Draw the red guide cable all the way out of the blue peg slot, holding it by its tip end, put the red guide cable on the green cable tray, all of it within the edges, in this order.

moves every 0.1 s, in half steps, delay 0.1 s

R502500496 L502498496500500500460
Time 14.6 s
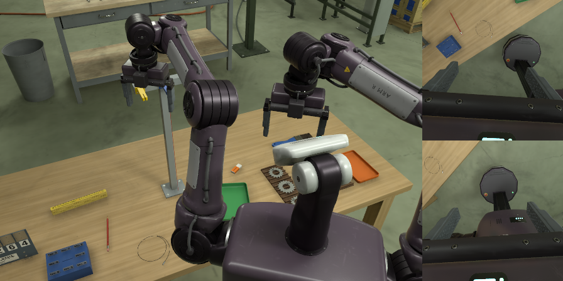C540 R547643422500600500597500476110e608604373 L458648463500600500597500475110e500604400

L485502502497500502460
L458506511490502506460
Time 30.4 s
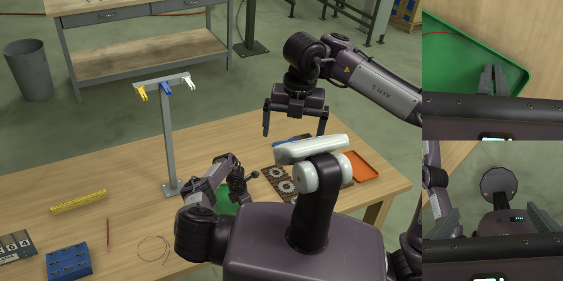C540 R547643422500600500597500475110e608604373 L531810510518598509547499412003e489714440

hold
L500498496
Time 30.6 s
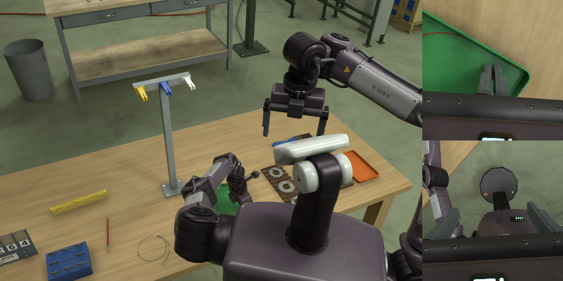C540 R547643422500600500597500475110e608604373 L531810510518598509547500412003e490714440

hold
hold
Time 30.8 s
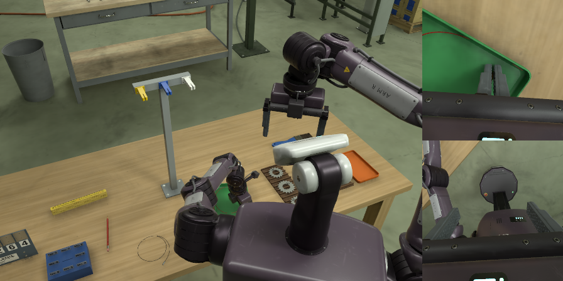C540 R547643422500600500597500475110e608604373 L531810510518598509547499412003e490714440

L501496495503500501521
hold
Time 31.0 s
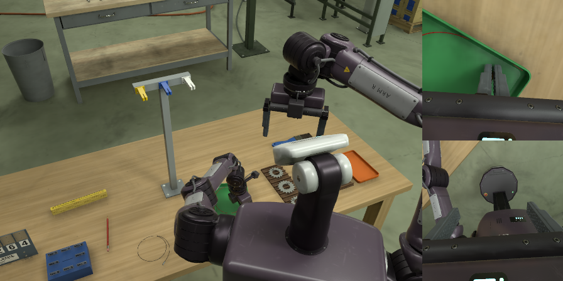C540 R547643422500600500597500475110e608604373 L531810510518598510547500412003e490714440

L500498496500500500500
hold
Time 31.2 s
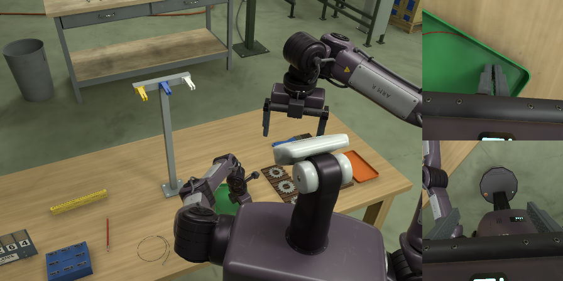C540 R547643422500600500597500475110e608604373 L531810510518598510547500412003e488714440

L502496496
hold
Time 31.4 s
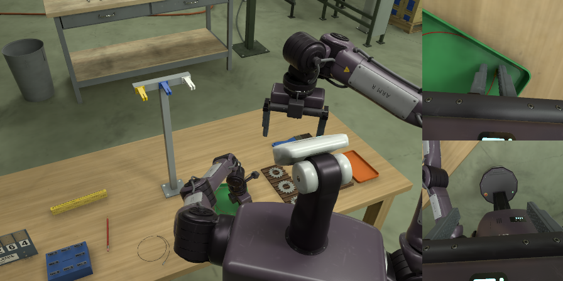C540 R547643422500600500597500475110e608604373 L531810510518598510547500412024e489714440

L500494496
L500486496
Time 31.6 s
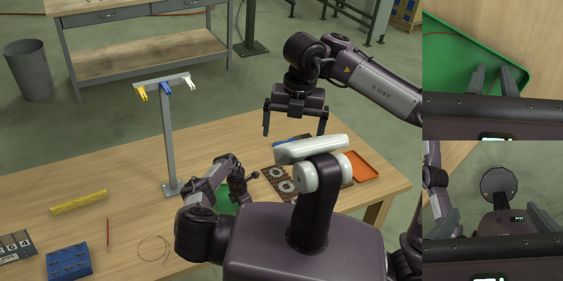C540 R547643422500600500597500475110e608604373 L531810510518598510547500412024e489714440

L501474495
L500452493
